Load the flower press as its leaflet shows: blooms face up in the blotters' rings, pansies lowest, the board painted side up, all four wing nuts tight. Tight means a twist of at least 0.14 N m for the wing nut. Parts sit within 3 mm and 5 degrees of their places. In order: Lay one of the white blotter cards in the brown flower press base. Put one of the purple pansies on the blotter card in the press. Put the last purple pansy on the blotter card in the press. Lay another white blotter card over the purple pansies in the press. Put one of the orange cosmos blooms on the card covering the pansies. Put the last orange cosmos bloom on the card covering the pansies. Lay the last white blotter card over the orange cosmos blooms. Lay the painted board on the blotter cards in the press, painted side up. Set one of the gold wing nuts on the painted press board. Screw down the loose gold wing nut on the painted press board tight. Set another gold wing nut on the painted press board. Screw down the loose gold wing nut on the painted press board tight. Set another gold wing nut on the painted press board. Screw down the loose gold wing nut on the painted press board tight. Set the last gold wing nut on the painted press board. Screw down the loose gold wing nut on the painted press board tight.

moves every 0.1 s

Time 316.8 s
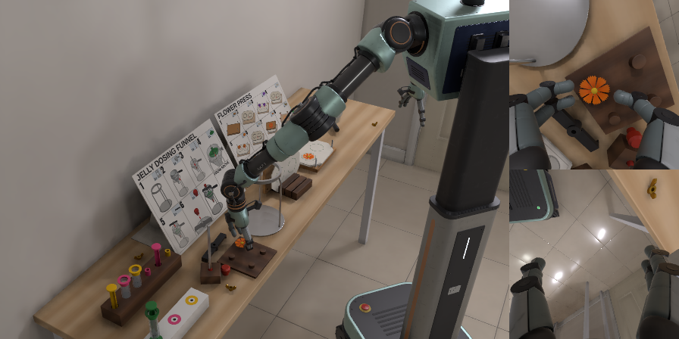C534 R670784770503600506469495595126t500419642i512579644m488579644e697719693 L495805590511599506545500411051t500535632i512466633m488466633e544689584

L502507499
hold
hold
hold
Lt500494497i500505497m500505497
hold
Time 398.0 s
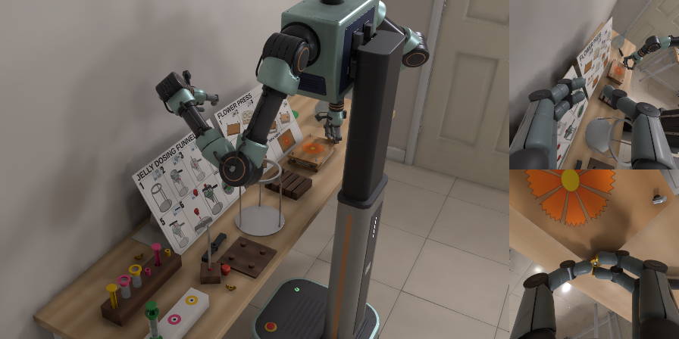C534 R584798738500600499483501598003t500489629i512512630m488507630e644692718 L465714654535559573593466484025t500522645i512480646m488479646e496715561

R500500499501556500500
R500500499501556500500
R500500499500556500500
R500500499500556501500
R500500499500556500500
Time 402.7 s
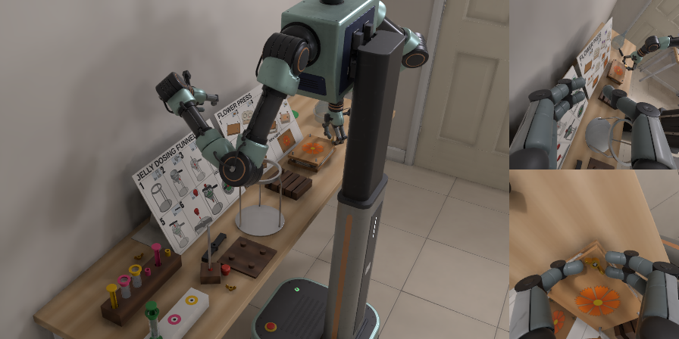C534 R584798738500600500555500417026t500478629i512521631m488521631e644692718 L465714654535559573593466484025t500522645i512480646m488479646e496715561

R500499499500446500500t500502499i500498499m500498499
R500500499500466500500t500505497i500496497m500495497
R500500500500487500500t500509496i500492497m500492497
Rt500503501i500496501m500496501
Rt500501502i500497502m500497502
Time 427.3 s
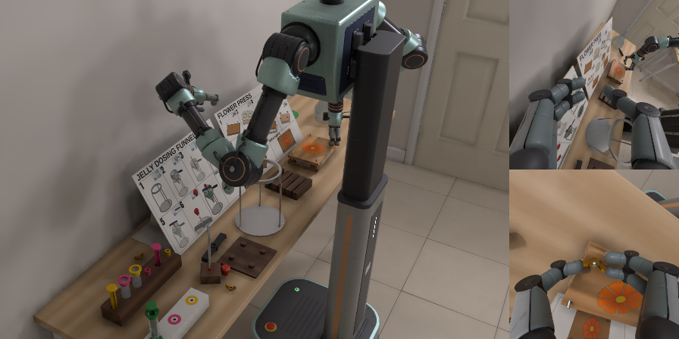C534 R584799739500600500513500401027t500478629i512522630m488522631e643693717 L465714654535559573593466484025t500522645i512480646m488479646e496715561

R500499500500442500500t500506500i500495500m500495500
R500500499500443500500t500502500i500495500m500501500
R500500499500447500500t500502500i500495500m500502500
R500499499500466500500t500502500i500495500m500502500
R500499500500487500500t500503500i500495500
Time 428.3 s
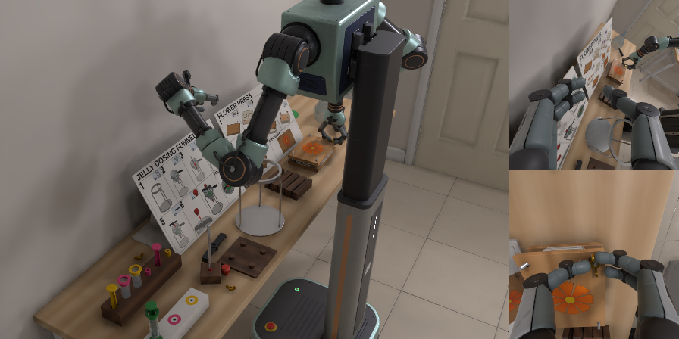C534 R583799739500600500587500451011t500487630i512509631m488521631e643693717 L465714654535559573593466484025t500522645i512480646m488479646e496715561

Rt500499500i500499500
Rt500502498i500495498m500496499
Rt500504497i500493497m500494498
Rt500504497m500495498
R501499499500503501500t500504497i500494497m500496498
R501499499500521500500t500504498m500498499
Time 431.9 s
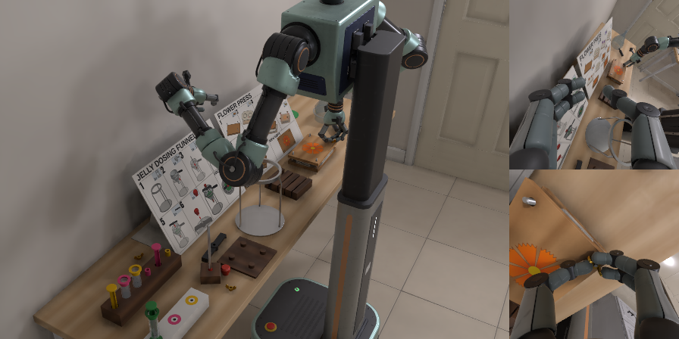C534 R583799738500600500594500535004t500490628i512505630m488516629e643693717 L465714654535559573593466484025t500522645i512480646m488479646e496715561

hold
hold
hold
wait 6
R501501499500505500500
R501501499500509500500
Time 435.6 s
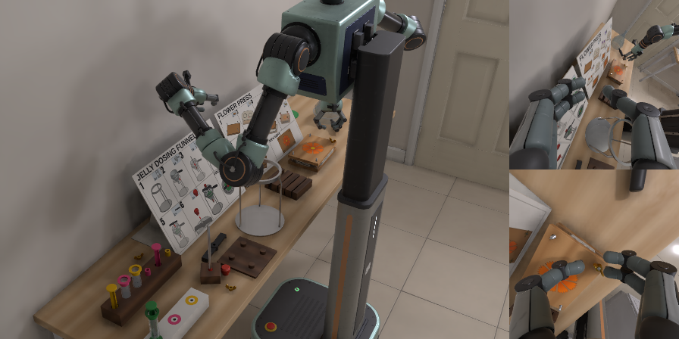C534 R579789750499600501599501517024t500479629i512520631m488520630e641682735 L465714654534559573593466484025t500522645i512480646m488479646e496715561

R474501559501525505500
R473505557501526506500
R468508554501526507500
R464508550500525508500
R457508546500522508500
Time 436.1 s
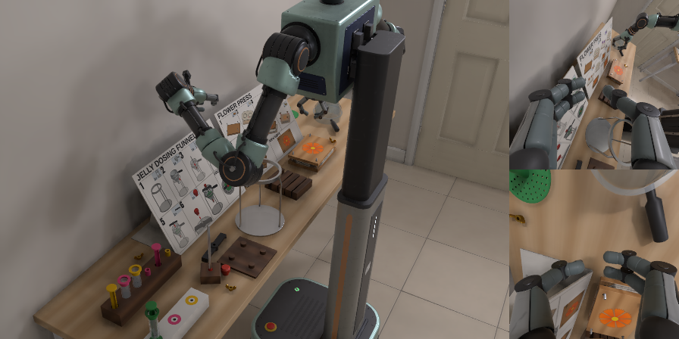C534 R563792780489599504595511471024t500479629i512520631m488520630e627695739 L465714654534559573593466484025t500522645i512480646m488479646e496715561

R453508541501517507500
R450508534503514506500
R450507528504512504500
R456507522504508502500
R464507517503504501500
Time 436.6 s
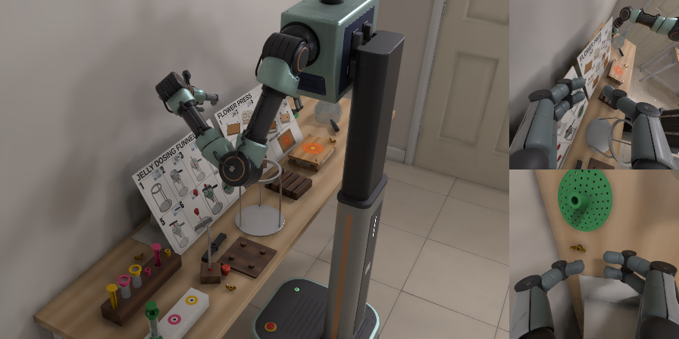C534 R537796798481598510584521449024t500479629i512520631m488520630e599710739 L465714654534559573593466484025t500522645i512480646m488479646e496715561

R475507512
R481506510
R491503505
hold
hold
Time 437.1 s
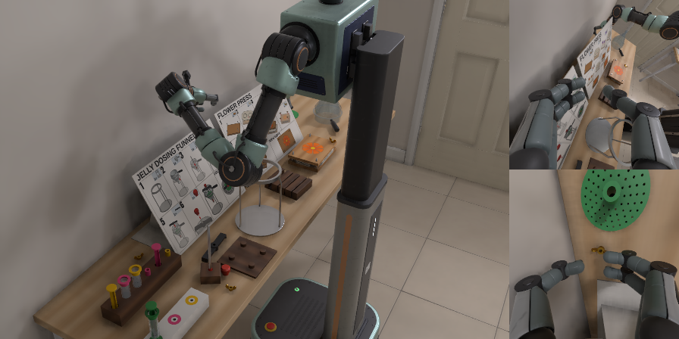C534 R528799802481598511583522449024t500479629i512520631m488520630e587711739 L465714654535559573593466484025t500522645i512480646m488479646e496714561

hold
hold
hold
hold
R496504496498500502500
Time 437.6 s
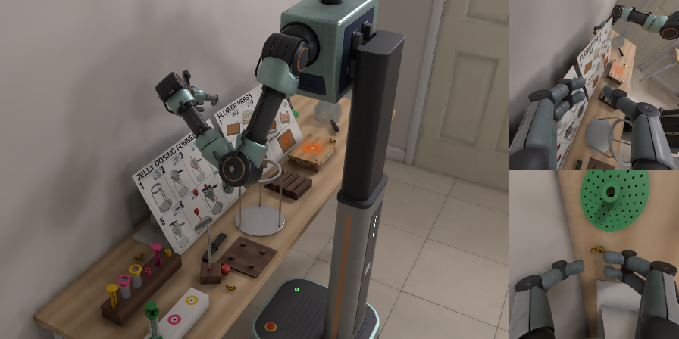C534 R528799802481598512583522449024t500479629i512520631m488520630e587711739 L465714654535559573593466484025t500522645i512480646m488479646e496715561

R491508492495499504500
R489511489493498506500
R489512489492498506500
R492513492495498504500
R494512496
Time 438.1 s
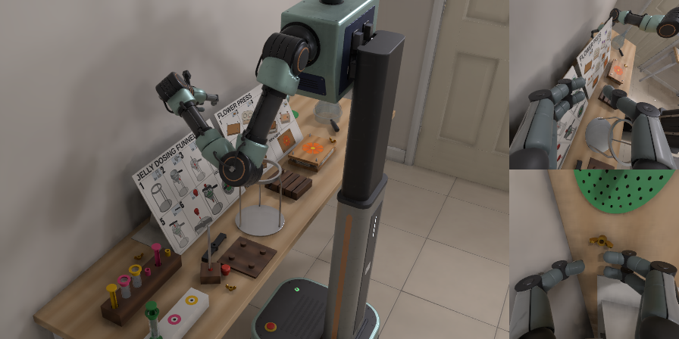C534 R524806798473596501582524449024t500479629i512520631m488520630e580711740 L465714654534559573593466484025t500522645i512480646m488479646e496714561

R496511497
R498509499
R502505502501501498500
R506502505502501498500
R508499506503501497500
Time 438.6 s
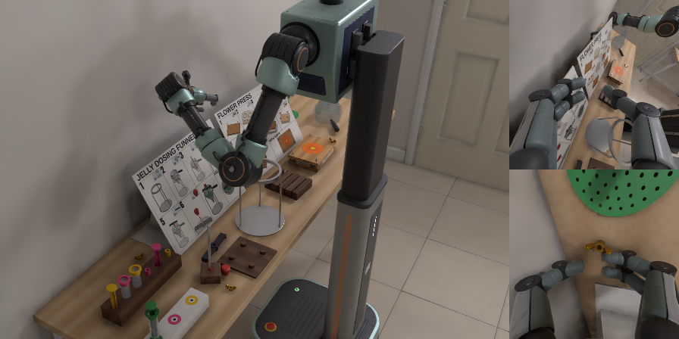C534 R524810798473596502582524448024t500479629i512520631m488520630e577711740 L465714654535559573593466484025t500522645i512480646m488479646e496715561

R509499507504501497500t500501500i500499499
R507499506504501497500t500503499i500498499m500498499
R506500507504501497500t500505499i500496499m500497499
R503500507504501497500t500501500i500499500m500499500
R501500507504501497500t500503499i500498499m500497499
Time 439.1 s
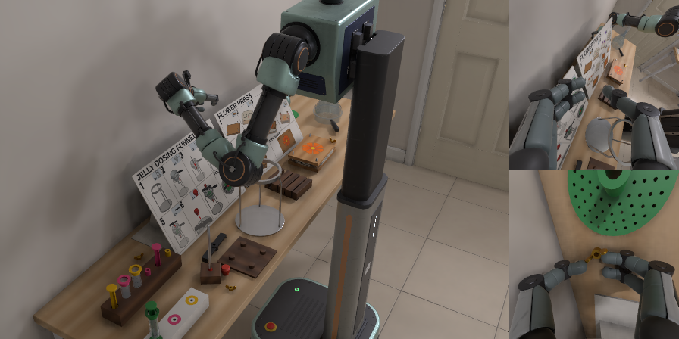C534 R527810803479597510583523449019t500482629i512517630m488518630e577711740 L465714654534559573593466484025t500522645i512480646m488479646e496714561

R500499505503501498500t500499500i500500501m500500501
Rt500501500i500498500m500498500
R502499498t500503499i500496499m500497499
R503499497
R504499496499500499500t500501500i500498500m500499500
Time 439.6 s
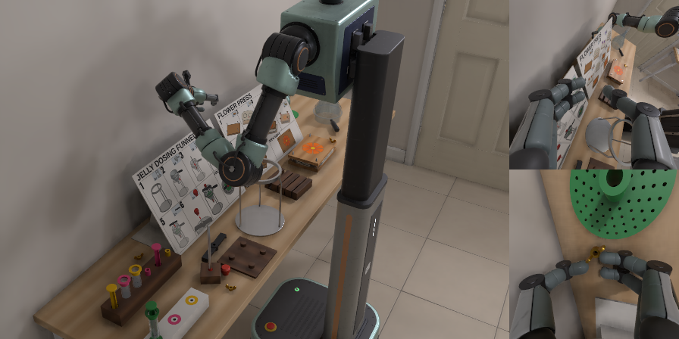C534 R528810803480597512583523449013t500484628i512515630m488515629e577711740 L465714654535559573593466484025t500522645i512480646m488479646e496714561

R504499497i500499500
R503500498500500499500i500501500
Rt500498501i500503501m500502501
R500499498
Rt500498501
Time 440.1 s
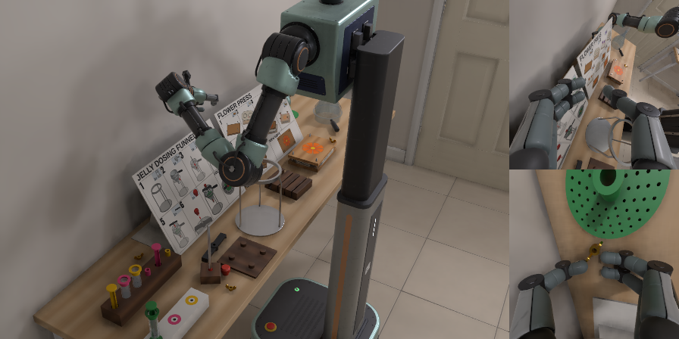C534 R528810803482598512583522448016t500483629i512516630m488516630e577711740 L465714654535559573593466484025t500522645i512480646m488479646e496714561

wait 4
R501498499
hold
hold
hold
Rt500497500i500503500m500503500
R501498500500501500500
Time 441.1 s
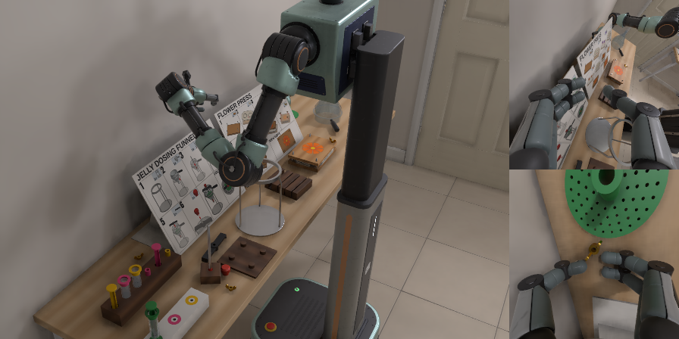C534 R528810802482598512583522448018t500482629i512517631m488517630e578711739 L465714654535559573593466484025t500522645i512480646m488479646e496714561

R502498502499504500500
R503498504499508501500
R504499506499512502500
R505499506499513501500
R504498507499512501500
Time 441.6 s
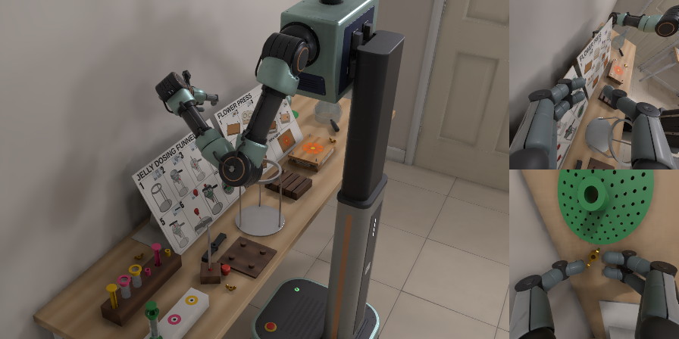C534 R530810805482598513573522436023t500479629i512520631m488520630e577710741 L465714654535559573593466484025t500522645i512480646m488479646e496714561

R503498506499510501500t500505500i500496500m500496500
R502499503499506501500t500503500i500499500m500499500
R501500500t500505498i500497499m500498499
R500500499t500499500i500499500m500499500
R500499499500500500500t500501499i500498499m500498499
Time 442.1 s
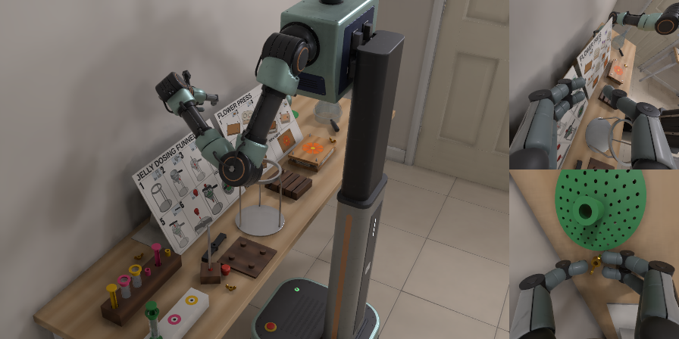C534 R531810807482598513567522429017t500483629i512517630m488518630e575709742 L465714654535559573593466484025t500522645i512480646m488479646e496714561

Rt500502499i500497499m500497499
Rt500499500i500499500m500500501
Rt500501500i500499500m500499500
Rt500499501i500500501m500501501
Rt500502500i500499500m500498500
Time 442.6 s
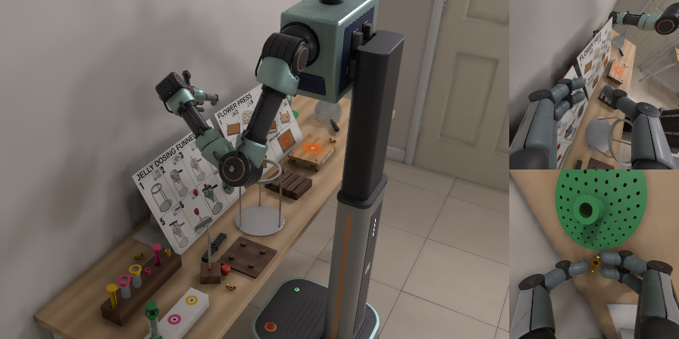C534 R530810807482598513567521429015t500484629i512515630m488516630e575709742 L465714654535559573593466484025t500522645i512480646m488479646e496714561

Rt500499501i500501501m500500501
Rt500501500i500499500m500499500
R501499500t500502501i500497500m500497500
Rt500504501i500495500m500495500
Rt500504500i500495500m500495500
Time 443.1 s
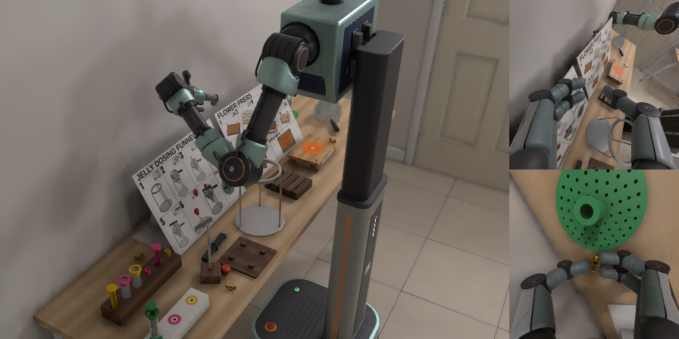C534 R530810807482598513567521429010t500486630i512513630m488513631e575709742 L465714654535559573593466484025t500522645i512480646m488479646e496714561

Rt500504500i500495500m500495500
Rt500504500i500495500m500495500
Rt500499500i500495500m500495500
Ri500499500m500495500
Rt500502498i500498498m500500499
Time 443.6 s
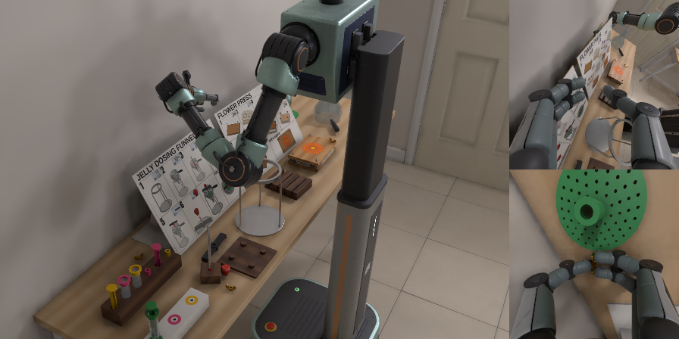C534 R531810807482598513567521429003t500488630i512509631m488507631e575709742 L465714654535559573593466484025t500522645i512480646m488479646e496714561

Rt500505497m500500498
hold
Ri500497499m500498499
hold
hold
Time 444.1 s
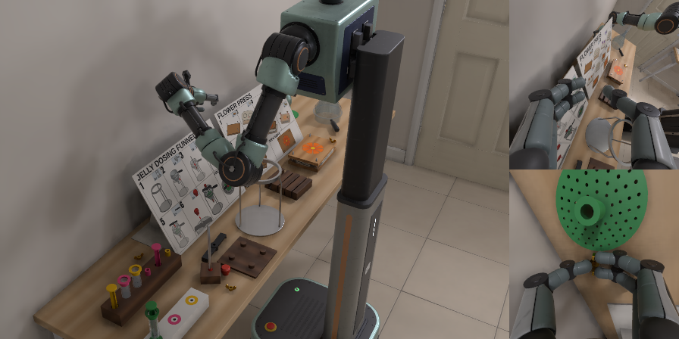C534 R531810807482598513567521429003t500488629i512509631m488508630e575709742 L465714654535559573593466484025t500522645i512480646m488479646e496715561

R503488497500492500500
R508478493500483500500
R520474484500476500500
R532475474498471500500t500505498i500496498
R542479465497472500500t500505497m500497498
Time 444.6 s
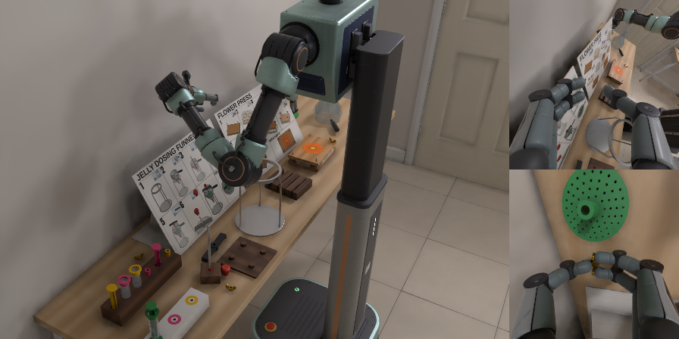C534 R538801801480598506586520453003t500488630i512509631m488508630e594710740 L465714654535559573593466483025t500522645i512480646m488479646e496714561

R547483460496475501500t500506497
R547485456496475501500
R542485455497473502500
R534485449499468502500i500495497
R525486444500463503500
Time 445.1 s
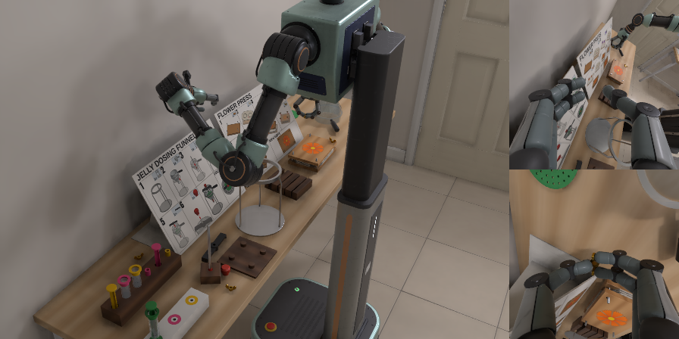C534 R558794780479598493598520493003t500489630i512509631m488508630e626695740 L465714654535559573593466484025t500522645i512480646m488479646e496715561

R513489443501462504500
R507491444502462505500
R501492451503465505500
R498493463503471505500
R498495478501483503500
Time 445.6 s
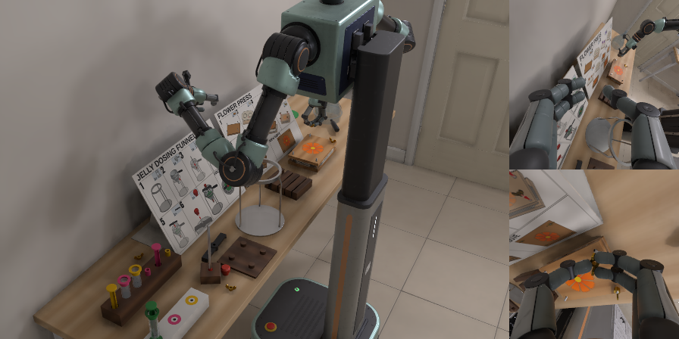C534 R563789752480597484579525555003t500489630i512509631m488508630e636688736 L465714654535559573593466484025t500522645i512480646m488479646e496715561

R500498492500494501500t500504497i500497498m500498499
hold
R501500500
hold
hold
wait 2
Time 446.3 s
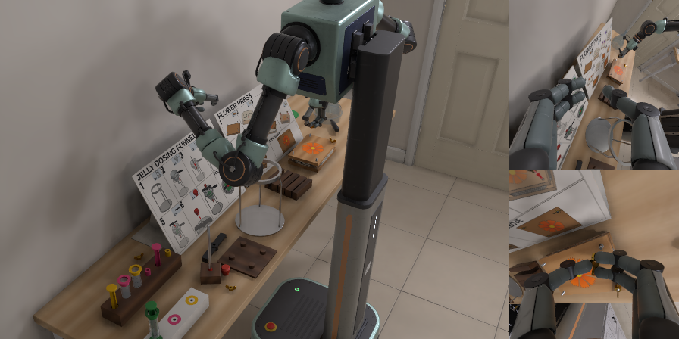C534 R563788749480596483573527563003t500489630i512509631m488508630e637688736 L465714654535559573593466484025t500522645i512480646m488479646e496715561

hold
R500504501
R499509502
R499512501
R499512501
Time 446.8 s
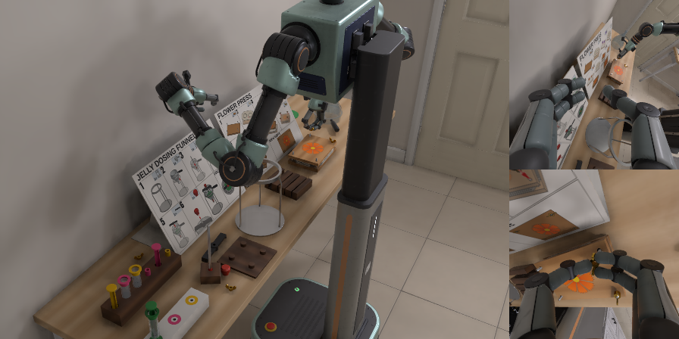C534 R562792750480596482573527563003t500489630i512509631m488508630e635692733 L465714654535559573593466484025t500522645i512480646m488479646e496715561

R499511501
R499508500
R501506500
R500505500
R501504500
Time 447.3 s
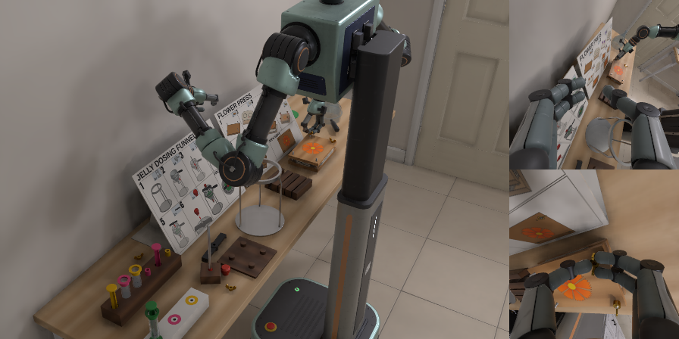C534 R562796750480596483573527563003t500489630i512509631m488508630e633697729 L465714654535559573593466484025t500522645i512480646m488479646e496715561

R501503499
R500502499
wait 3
Rt500503498i500497499m500499500
Rt500501499i500499499
Rt500499500i500501500m500501500
Rt500498500i500502500m500502500
Rt500496500i500504500m500504500
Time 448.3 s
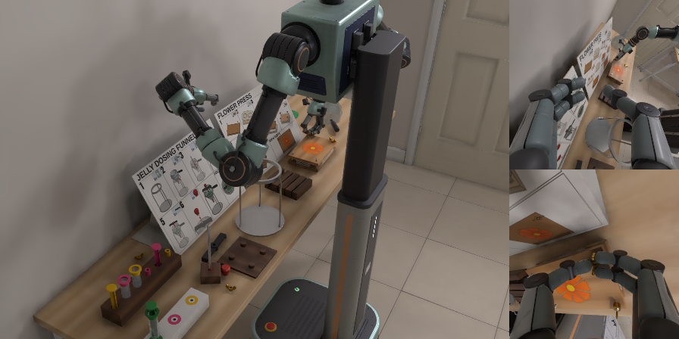C534 R562798750480596483573527563004t500488630i512510631m488508630e632698728 L465714654535559573593466484025t500522645i512480646m488479646e496715561

Rt500495500i500505500m500505500
Rt500494500i500507500m500508500
Rm500507500
hold
hold
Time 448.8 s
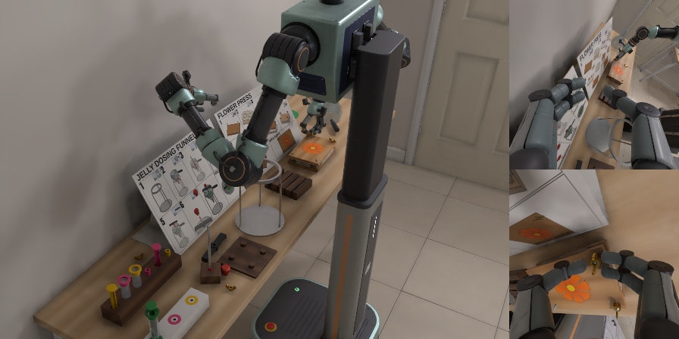C534 R562797750480596483573527563018t500481630i512517631m488517630e632698728 L465714654535559573593466484025t500522645i512480646m488479646e496715561

hold
hold
hold
R501499499503500497500
R501499498506500493500
R500499498508500490500
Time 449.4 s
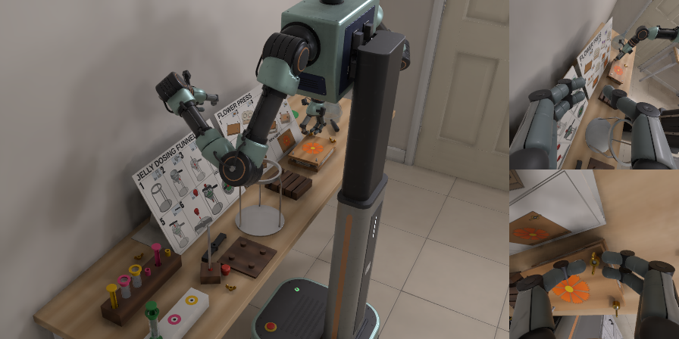C534 R562798750486598488575518564020t500481630i512518631m488518630e632700727 L465714654535559573593466484025t500522645i512480646m488479646e496715561

R500499499509500489500
R499499499509500490500
R500499499508500492500
R500499500505500495500
hold
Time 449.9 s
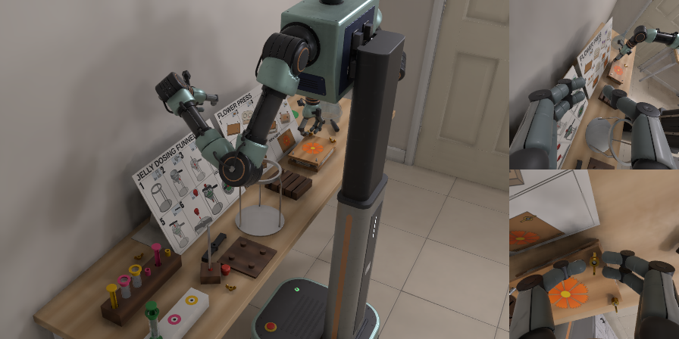C534 R562798750500600500576500565020t500481630i512518631m488518630e628707719 L465714654535559573593466484025t500522645i512480646m488479646e496715561

hold
hold
R501499499
R501499499500496500500t500497500i500504500m500504500
R500501499500479500500t500492501i500508500m500508500
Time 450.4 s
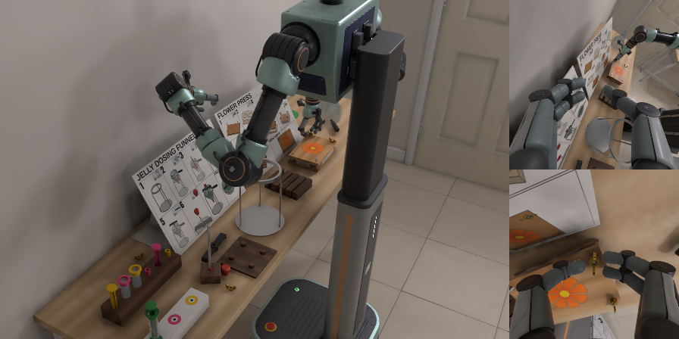C534 R562798750500600500572500569023t500479630i512520631m488520630e628707719 L465714654535559573593466484025t500522645i512480646m488479646e496715561

R500503499500460500500t500493500
R500502499500449500500
R501500499500448500500
R501499499500447500500
R502499499500448500500
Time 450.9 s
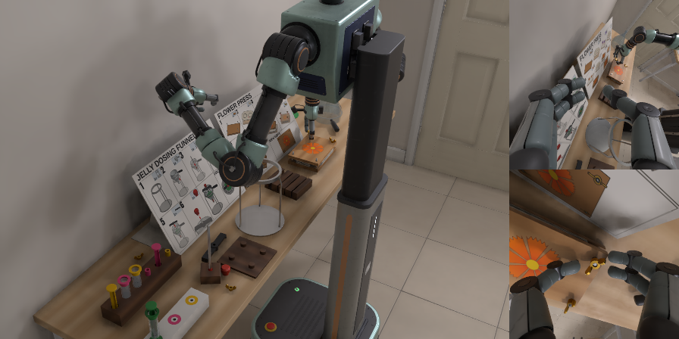C534 R562798750500600500490500599036t500473630i512526631m488526631e627708718 L465714654535559573593466484025t500522645i512480646m488479646e496715561

R502499500500448500500
R501499500499447500500
R501499500499447500500
R501499500500448500500t500506500i500495500m500496500
R501500500500447501500m500495500
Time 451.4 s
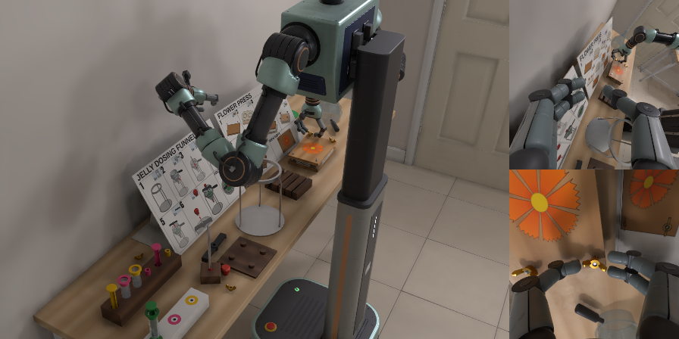C534 R562798750500600500413500549031t500476630i512524631m488524631e627707719 L465714654535559573593466484025t500522645i512480646m488479646e496715561

R501500499500447501500t500505500i500495500m500495500
R501499500500448500500t500503500i500495500m500495500
R500499500500448500500i500495500m500495500
R500499500500447500500t500502500i500495500m500495500
R500499499500450500500t500503500i500495500m500495500
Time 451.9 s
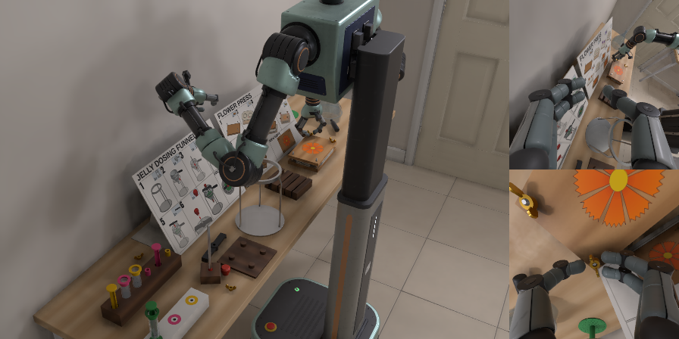C534 R562798751500600500410500457019t500480630i512516631m488517631e627707719 L465714654535559573593466484025t500522645i512480646m488479646e496715561

R500499499500469500500t500503500i500495500m500495500
R501499500500488500500t500504500i500495500m500495500
Rt500504500i500495500m500495500
Rt500504499i500495500m500495500
Rt500504499i500495500m500495500
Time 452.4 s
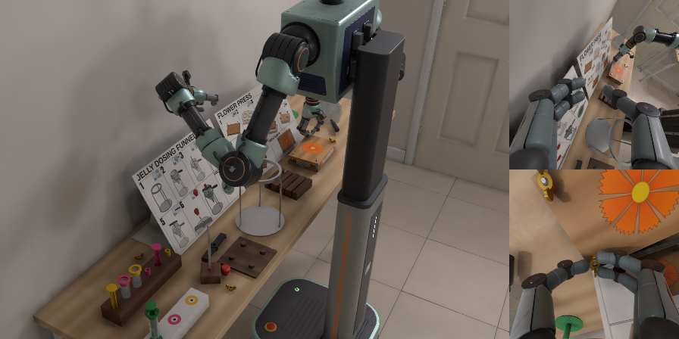C534 R562798751500600499419500441007t500486630i512510631m488510631e627707719 L465714654535559573593466484025t500522645i512480646m488479646e496715561

Rt500504500i500497500m500495500
Rt500499500i500499499m500499500
Rt500503498i500497498m500497498
Rt500506495i500494496m500495496
R501500499500504500500t500509494i500492495m500493495
R501499499500522500500
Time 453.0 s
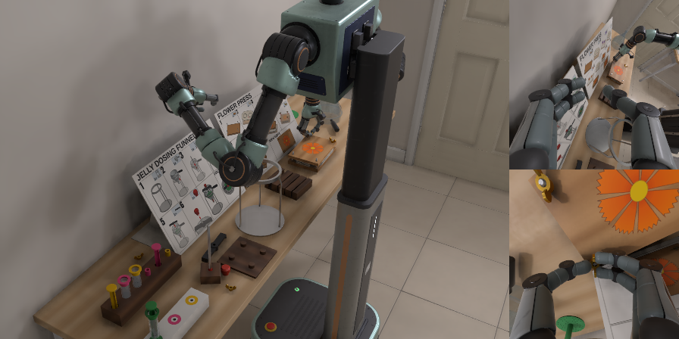C534 R562798751500600500416500446003t500488628i512508630m488508630e627708719 L465714654535559573593466484025t500522645i512480646m488479646e496715561

R501499499500542500500t500508496i500492496m500492496
R501499499500552500500
R501499499501554500500
R501499499501556500500
R501500498500555501500
